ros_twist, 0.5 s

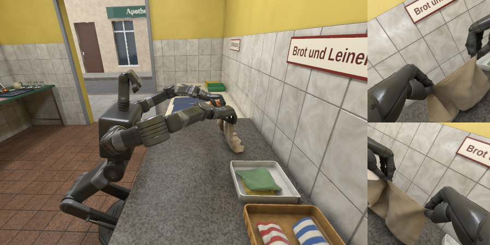R 649 -77 204, 47 33 -82, 79 26 56, 0, tips 13 42 124, 21 48 125, 5 49 126, -13 47 122, -28 49 109. L 649 100 203, 50 -29 -82, -81 18 -56, 0, tips 15 -42 125, 22 -51 126, 6 -47 126, -12 -47 122, -28 -48 109. Base. Camera 382 -972 604, 1 91 -41, 100 -3 -3

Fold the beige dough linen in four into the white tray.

right_twist: {linear: {x: -0.068, y: -0.011, z: -0.061}, angular: {x: -0.01, y: 0.03, z: 0.01}}
right_gripper: {position: 0.000}
right_thumb: {thumb_x: 0.000, thumb_y: 0.000, thumb_z: 0.000}
right_index: {index_x: 0.000, index_y: 0.000, index_z: 0.000}
right_middle: {middle_x: 0.000, middle_y: 0.000, middle_z: 0.000}
right_ring: {ring_x: 0.000, ring_y: 0.000, ring_z: 0.000}
right_little: {little_x: 0.000, little_y: 0.000, little_z: 0.000}
left_twist: {linear: {x: -0.067, y: -0.012, z: -0.063}, angular: {x: 0.03, y: 0.05, z: -0.01}}
left_gripper: {position: 0.000}
left_thumb: {thumb_x: 0.000, thumb_y: 0.000, thumb_z: 0.000}
left_index: {index_x: 0.000, index_y: 0.000, index_z: 0.000}
left_middle: {middle_x: 0.000, middle_y: 0.000, middle_z: 0.000}
left_ring: {ring_x: 0.000, ring_y: 0.000, ring_z: 0.000}
left_little: {little_x: 0.000, little_y: 0.000, little_z: 0.000}
cmd_vel: {linear: {x: 0.000, y: 0.000}, angular: {z: 0.000}}
